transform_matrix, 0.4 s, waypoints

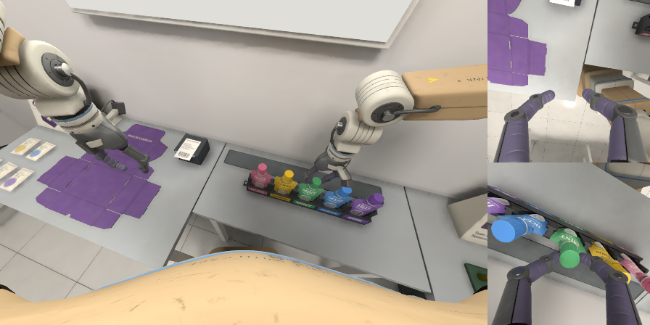R 349 -244 166, 0 0 -100, -8 100 0, 23, tips 0 -19 146, 0 21 146. L 311 280 302, 0 0 -100, -11 -99 0, 40, tips 0 28 146, 0 -29 147. Base. Head 0 55. Camera 89 0 645, 57 0 -82, 0 -100 0
right matrix: -0.997 -0.079 0.001 0.349 -0.079 0.997 -0.001 -0.244 0.000 -0.001 -1.000 0.166; gripper: 0.023; thumb: 0.000 -0.019 0.146; index: 0.000 0.021 0.146
left matrix: 0.994 -0.107 0.004 0.311 -0.107 -0.994 -0.002 0.280 0.004 0.001 -1.000 0.302; gripper: 0.040; thumb: 0.000 0.028 0.146; index: 0.000 -0.029 0.147
base: 0.000 0.000 0.000
head: 0.001 0.959

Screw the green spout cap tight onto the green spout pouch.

right matrix: -0.945 0.327 -0.004 0.349 0.327 0.945 -0.001 -0.244 0.004 -0.002 -1.000 0.166; gripper: 0.009; thumb: 0.000 0.004 0.135; index: 0.000 -0.013 0.130
left matrix: 0.994 -0.108 0.006 0.311 -0.108 -0.994 -0.002 0.279 0.006 0.002 -1.000 0.302; index: 0.000 -0.028 0.147
head: 0.002 0.959
